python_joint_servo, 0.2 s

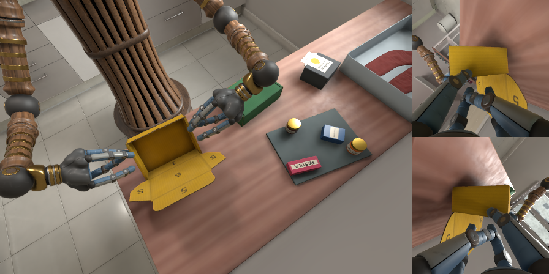R joints 51 38 -52 89 89 -93 -67, 708 -186 914, 5 86 -52, 3 51 86, 0, tips 0 28 160, 28 5 188, -1 37 190, -32 4 189. L joints 43 45 -58 82 95 -87 -69, 729 101 914, -6 -85 -52, 3 52 -86, 0, tips 0 -28 159, 33 -5 189, -1 -37 191, -32 -4 190. Torso joints 303. Base. Camera 1095 -24 1575, -43 17 -89, 49 87 -8
right.servo_j([0.887, 0.670, -0.907, 1.545, 1.555, -1.615, -1.167])
right.gripper.move(0.000)
right.move_thumb(0.000, 0.028, 0.160)
right.move_index(0.028, 0.005, 0.188)
right.move_middle(-0.001, 0.037, 0.190)
right.move_ring(-0.032, 0.004, 0.189)
left.servo_j([0.750, 0.789, -1.012, 1.427, 1.661, -1.513, -1.207])
left.gripper.move(0.000)
left.move_thumb(0.000, -0.028, 0.159)
left.move_index(0.033, -0.005, 0.189)
left.move_middle(-0.001, -0.037, 0.191)
left.move_ring(-0.032, -0.004, 0.190)
torso.move(0.303)
base.move(0.000, 0.000, 0.000)

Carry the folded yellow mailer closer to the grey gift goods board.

right.servo_j([0.885, 0.662, -0.909, 1.554, 1.548, -1.602, -1.157])
right.move_thumb(0.000, 0.029, 0.159)
right.move_index(0.031, 0.012, 0.189)
right.move_middle(-0.001, 0.034, 0.189)
right.move_ring(-0.033, 0.004, 0.189)
left.servo_j([0.749, 0.782, -1.014, 1.435, 1.655, -1.501, -1.197])
left.move_thumb(0.000, -0.029, 0.158)
left.move_index(0.041, -0.012, 0.191)
left.move_middle(-0.001, -0.034, 0.190)
left.move_ring(-0.033, -0.003, 0.190)
base.move(0.002, 0.002, 0.000)
